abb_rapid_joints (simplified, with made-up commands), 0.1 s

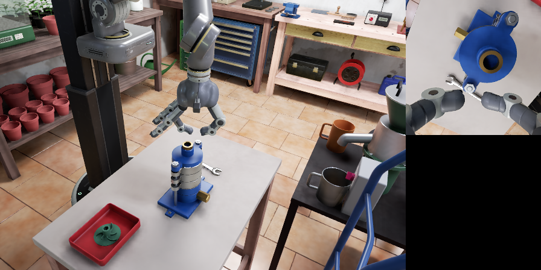R joints -3 52 -50 88 24 72 80, 594 -308 220, 0 0 -100, -93 -36 0, 20, tips 0 -23 158, 30 119 162, 0 20 160, -30 125 157. Torso joints 880. Camera 889 -948 713, -32 75 -58, 90 42 5
MoveAbsJ [-2.6,52.4,-50.3,87.7,24.4,71.8,80.3], v10, fine, tool0;
g_MoveTo 19.6;
Set_thumb [0.0,-23.0,158.1];
Set_index [30.3,119.2,161.8];
Set_middle [0.0,19.9,159.9];
Set_ring [-30.3,124.5,157.2];
Set_torso [880.2];

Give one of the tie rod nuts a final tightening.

MoveAbsJ [-1.9,52.0,-47.4,88.9,24.2,68.7,73.3], v150, fine, tool0;
g_MoveTo 19.7;
Set_thumb [0.0,-23.2,158.3];
Set_index [30.3,122.2,158.8];
Set_middle [0.0,20.0,159.9];
Set_ring [-30.3,124.4,157.3];
